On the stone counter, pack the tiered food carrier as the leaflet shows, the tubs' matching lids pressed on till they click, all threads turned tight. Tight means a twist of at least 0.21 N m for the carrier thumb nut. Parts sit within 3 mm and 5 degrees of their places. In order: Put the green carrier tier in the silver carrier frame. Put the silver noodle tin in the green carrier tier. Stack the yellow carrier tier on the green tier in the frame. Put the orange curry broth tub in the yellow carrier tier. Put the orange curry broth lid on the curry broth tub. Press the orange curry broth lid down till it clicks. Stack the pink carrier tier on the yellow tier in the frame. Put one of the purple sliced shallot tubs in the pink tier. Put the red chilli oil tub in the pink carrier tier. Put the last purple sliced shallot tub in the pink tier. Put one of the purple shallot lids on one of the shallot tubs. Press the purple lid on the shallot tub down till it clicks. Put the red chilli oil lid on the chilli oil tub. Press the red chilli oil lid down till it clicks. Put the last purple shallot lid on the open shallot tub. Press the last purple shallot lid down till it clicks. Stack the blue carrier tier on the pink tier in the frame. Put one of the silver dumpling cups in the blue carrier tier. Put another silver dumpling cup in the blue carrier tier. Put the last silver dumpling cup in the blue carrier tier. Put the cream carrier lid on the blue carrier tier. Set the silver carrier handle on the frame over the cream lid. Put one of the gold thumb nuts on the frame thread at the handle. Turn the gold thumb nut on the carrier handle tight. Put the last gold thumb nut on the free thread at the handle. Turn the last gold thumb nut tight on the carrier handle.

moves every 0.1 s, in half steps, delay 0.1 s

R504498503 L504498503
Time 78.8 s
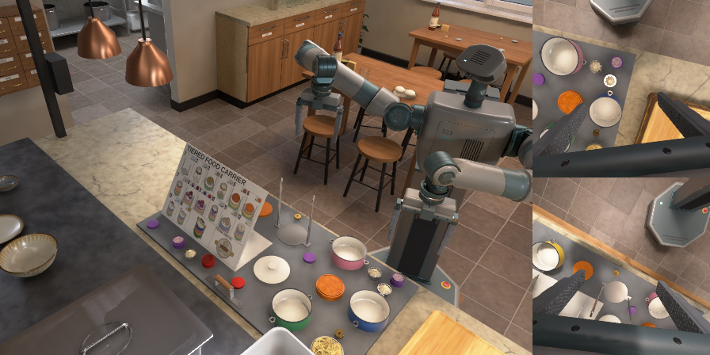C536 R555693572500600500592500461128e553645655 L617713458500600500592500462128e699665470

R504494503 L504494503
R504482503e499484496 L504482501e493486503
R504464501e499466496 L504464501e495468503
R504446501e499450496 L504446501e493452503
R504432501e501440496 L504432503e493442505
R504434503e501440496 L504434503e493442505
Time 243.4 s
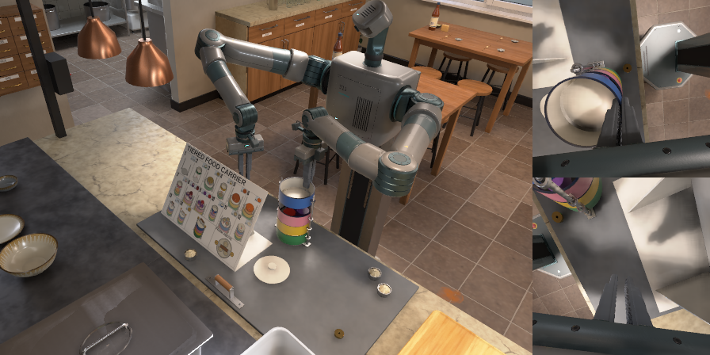C536 R491735564500600500404500472014e456632633 L547724540500600500569500573003e594658470

L504540501e505526497
L502538500e505522497
L502530500
L504524501
L502514500
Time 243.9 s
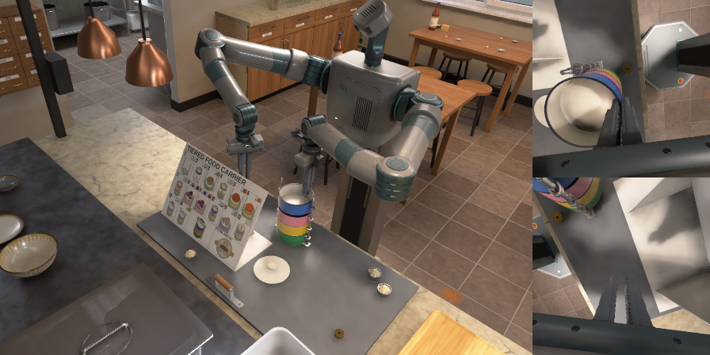C536 R491735564500600500404500472014e456632633 L547732540500600500569500573003e594662470

L502508500500500500512
hold
hold
L504498501
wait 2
L502472500
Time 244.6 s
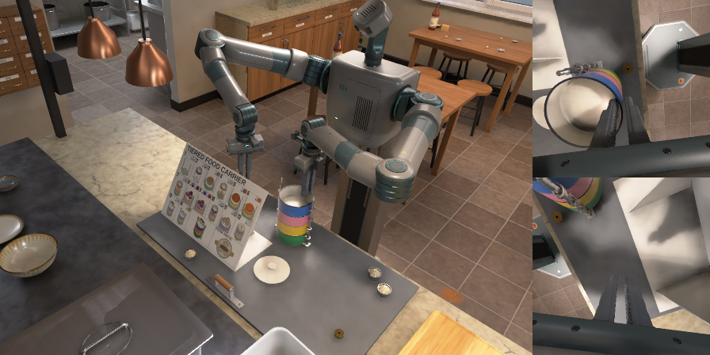C536 R491735564500600500404500472014e456632633 L547733540500600500569500573015e595664470

L502446500
L507426497
L516424488
L540444464500498500500
L564468437
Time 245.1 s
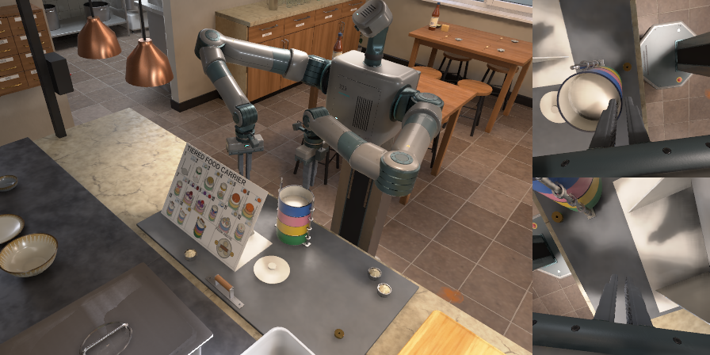C536 R491735564500600500404500472014e456632633 L548722539500600500569500573015e595657470

L583496415500498500500
L595514405500498500506
L597528403e654524456
L595536403500498500523e661524468
R502498502 L593544407e661526478
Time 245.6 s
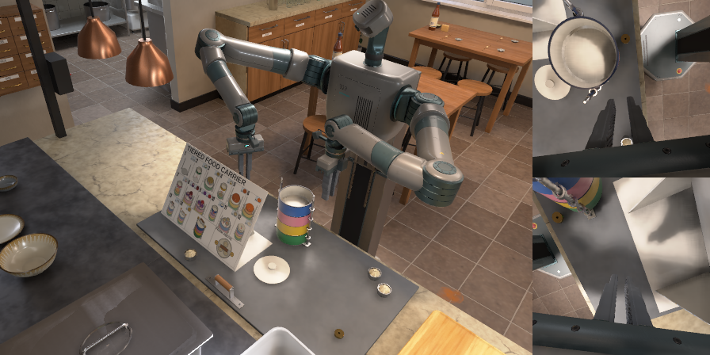C536 R491735564500600500404500472014e456632633 L565723521500600500568500574036e620657461

L593550409498498500518
L593552409498498500500
L590556410498498500504
L588560410
L588566412500498500500
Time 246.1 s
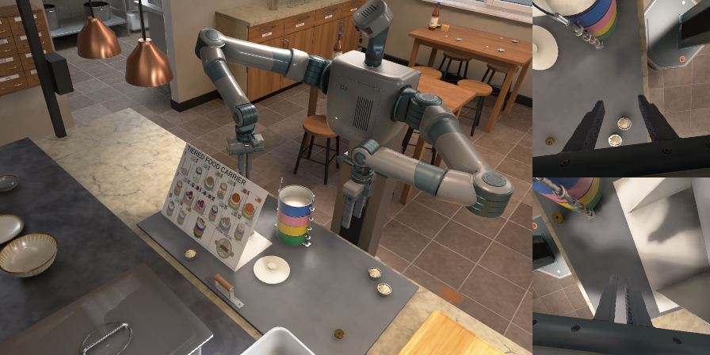C536 R491735564500600500404500472014e456632633 L584734502500600500567500575060e653663458

L583570415
L581574419500498500500e610516533
L571578430e589512529
L560578440498498500500
L540568460
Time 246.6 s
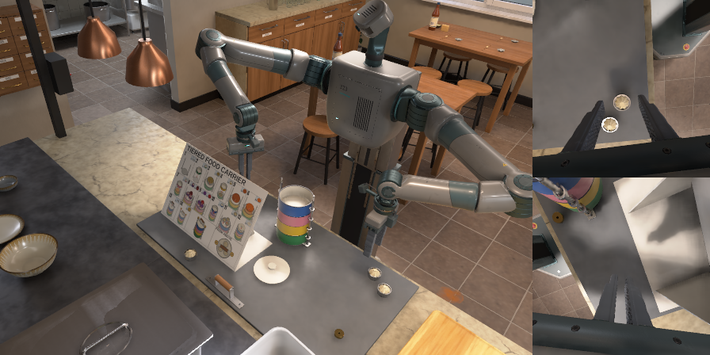C536 R491735564500600500404500472014e456632633 L600749485500600501566500575060e680668464

L524554477
L511532492
hold
hold
L500500502
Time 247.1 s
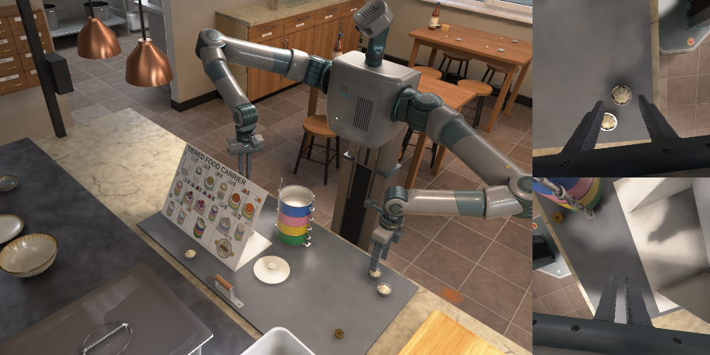C536 R491735564500600500404500472014e456632633 L604758481500600500565500576060e686670467

hold
hold
L499520504
L499544504
L499560504
L499562504
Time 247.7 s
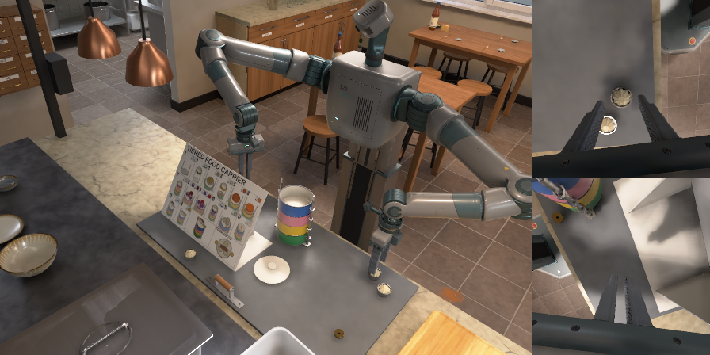C536 R491735564500600500404500472014e456632633 L604762481500600500565500576060e685672466

L502550502
L502538502
L500522502
hold
hold
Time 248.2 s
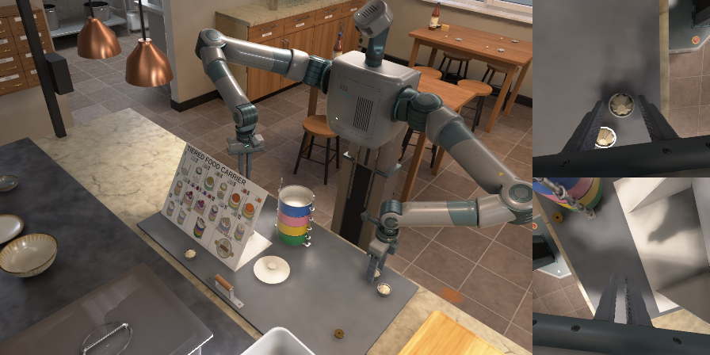C536 R491735564500600500404500472014e456632633 L604772481500600500565500576060e683676466

hold
L502498502500498500481
hold
hold
L500498502500500500500
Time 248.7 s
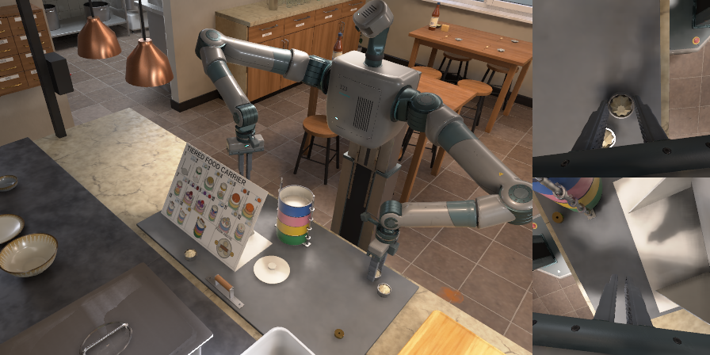C536 R491735564500600500404500472014e456632633 L604772481500600500565500576044e683676466

hold
L500498502500500500497
hold
hold
hold
hold
L497498504
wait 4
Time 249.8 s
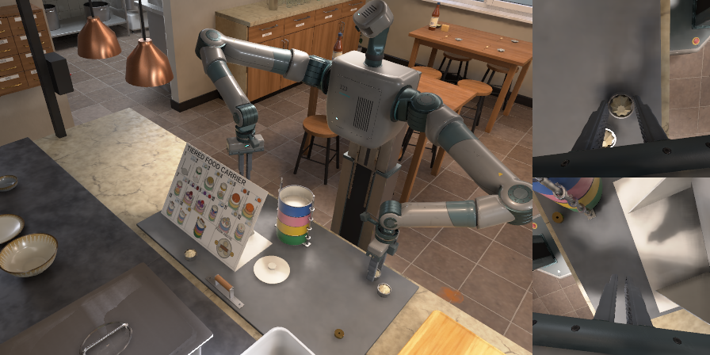C536 R491735564500600500404500472014e456632633 L604772481500600500565500576044e683676466

L495468507500498500500
L488436512500496500500
L472402524500490500500e480466487
L456388536500486500500
L442382548500484500500
L433382555500484500500
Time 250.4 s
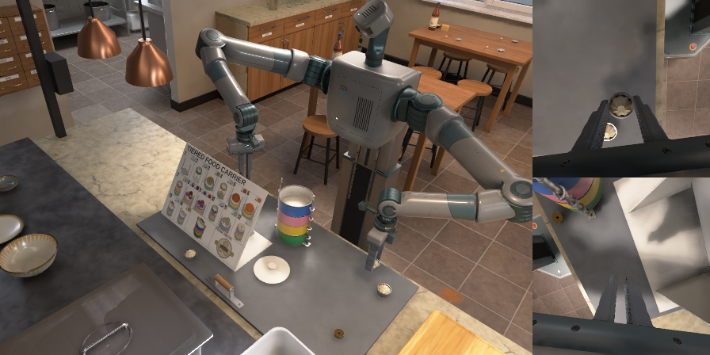C536 R491735564500600500404500472014e456632633 L600759484500600500561500579044e681672465

L429386558500484500500
L426388560500482498500
L424392563500482498500e380456476
L421396565500482498500e373452481
L417400566500484500500e371446487
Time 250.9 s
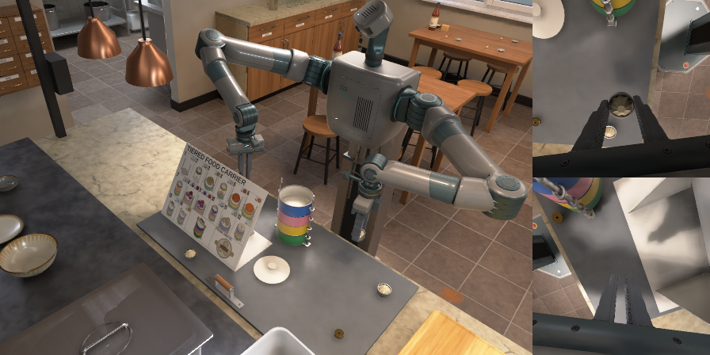C536 R491735564500600500404500472014e456632633 L585736495500600500551500586044e662665459

L415402568500484500500e369444495
L412406572500484500500
L412410574500482500500
L408418577500482500500
L403430578500482500500
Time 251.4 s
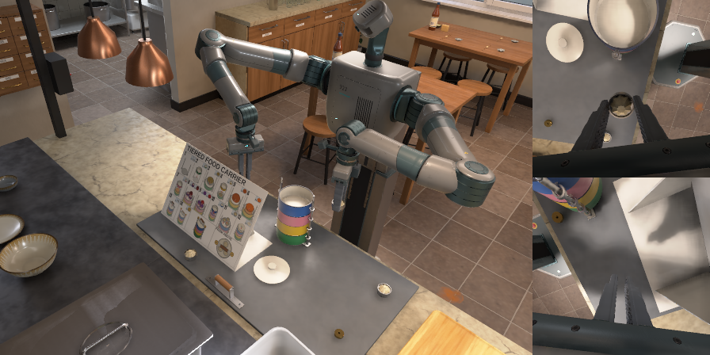C536 R491735564500600500404500472014e456632633 L567716509500600500540500592044e635654458

L401454580500484500500
L403484578500484502500e371480539
L421526565500486502500e398506533
L444558548500486502500
L470570528502490502500
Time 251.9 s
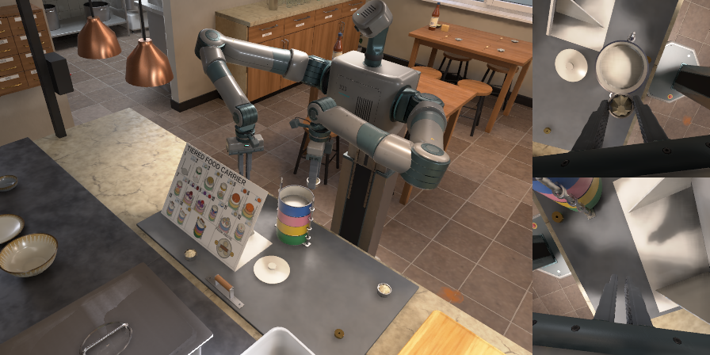C536 R491735564500600500404500472014e456632633 L547709524501600499529500596044e607647465

L488562512502492502500
L497538504
hold
hold
L504500503
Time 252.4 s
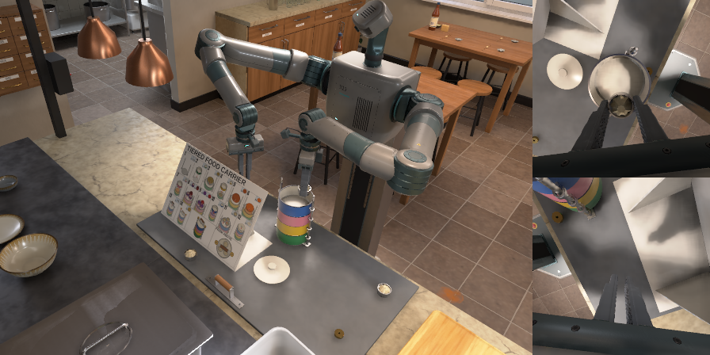C536 R491735564500600500404500472014e456632633 L543720528500600500524500597044e602654467

hold
hold
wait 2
L504498499
hold
hold
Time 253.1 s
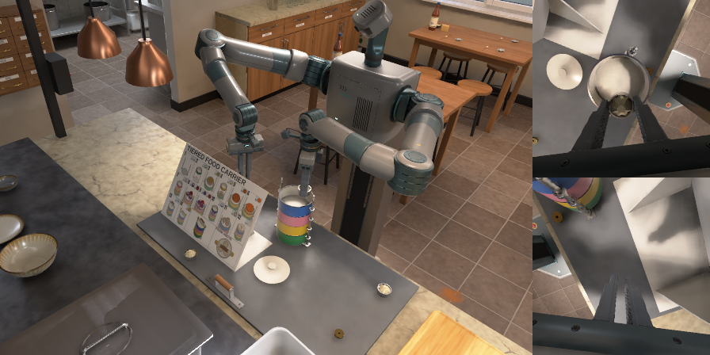C536 R491735564500600500404500472014e456632633 L543720528500600500524500597044e602654467

hold
hold
L504512501
L506526501
L508544501
L506554501
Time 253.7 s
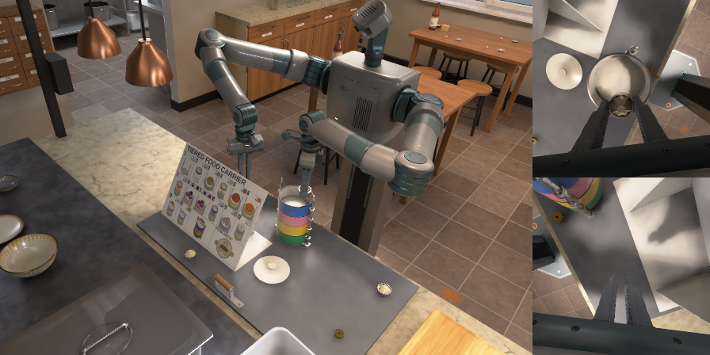C536 R491735564500600500404500472014e456632633 L544722528500600500524500597044e603655467

L504558501
L502554500
L502546500
L502534502
L502522502
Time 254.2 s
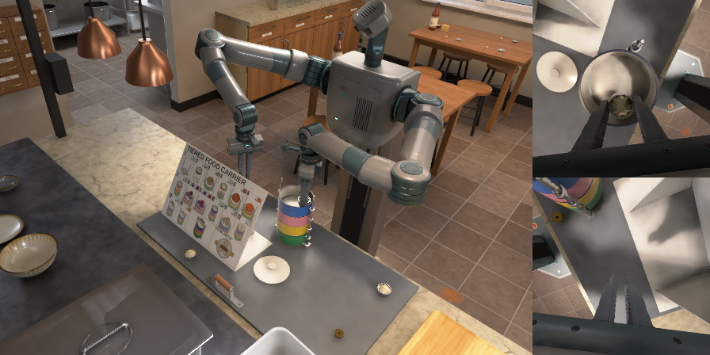C536 R491735564500600500404500472014e456632633 L544733527500600500524500597044e603663466

L504510501500498500505
L502502500
hold
hold
hold
